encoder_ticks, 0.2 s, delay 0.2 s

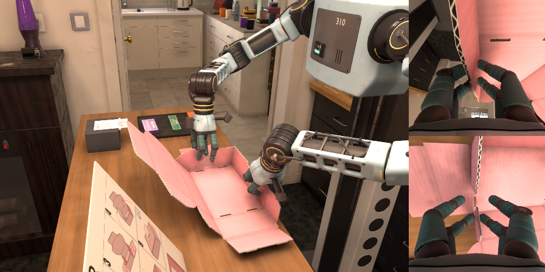R joints 51 27 -70 92 59 -82 -36, 452 -54 56, 3 17 -98, -9 98 17, 39, tips 19 -28 131, 19 28 131, -19 11 128, -19 -11 128. L joints 23 58 -54 118 75 -61 -135, 338 120 42, -4 -50 -87, 100 1 -5, 0, tips 19 6 130, 19 -6 130, -19 -6 130, -19 7 130. Torso joints 814. Base. Camera 660 804 570, -21 -87 -45, -97 23 1
2631,2350,1247,3099,2725,1114,1639,39,19,-28,131,19,28,131,-19,11,128,-19,-11,128,2304,2711,1433,3388,2897,1354,513,0,19,6,130,19,-6,130,-19,-6,130,-19,7,130,814,0,0,2048

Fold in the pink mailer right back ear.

2629,2347,1238,3104,2712,1108,1651,39,19,-28,131,19,28,131,-19,-4,120,-19,4,120,2304,2708,1431,3383,2899,1353,506,0,19,-13,119,19,30,100,-19,31,98,-19,-25,108,814,0,0,2048
